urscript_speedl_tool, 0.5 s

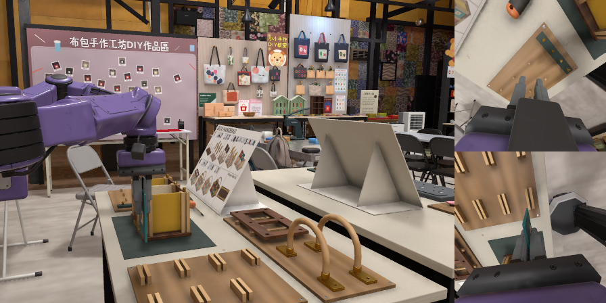R -181 229 789, 0 100 0, -93 0 -35, 7. L -297 245 1352, 1 100 0, -55 0 -83, 22. Base. Camera 363, 0 14 99, 100 0 0

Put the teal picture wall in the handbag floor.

speedl(in_tool([-0.206, -0.032, -0.107, 0.00, 0.00, 0.00]), a=5) # right
rq_move(254) # right
speedl(in_tool([0.000, 0.000, 0.000, 0.00, 0.00, 0.00]), a=5) # left
rq_move(196) # left
set_base([0.000, 0.000, 0.000])
